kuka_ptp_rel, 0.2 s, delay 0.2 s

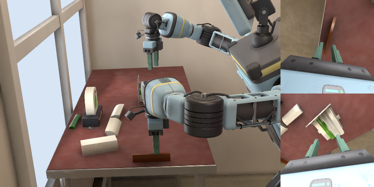R joints 125 69 -78 95 -85 109 -128, 478 -444 1065, 1 1 -100, -41 -91 -1, 56. L joints 123 30 -98 104 -85 84 -107, 483 113 932, -1 1 -100, 1 -100 -1, 28. Torso joints 408. Base. Camera 491 1270 1556, 3 -94 -34, -100 -1 -5

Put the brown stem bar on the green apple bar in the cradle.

R: PTP_REL {A1 -0.01, A2 -0.05, A3 -0.02, A4 -0.06, A5 -0.02, A6 -0.01, A7 -0.02}
L: PTP_REL {A1 -0.17, A2 -0.05, A3 -0.08, A4 -0.19, A5 -0.14, A6 -0.12, A7 -0.12}
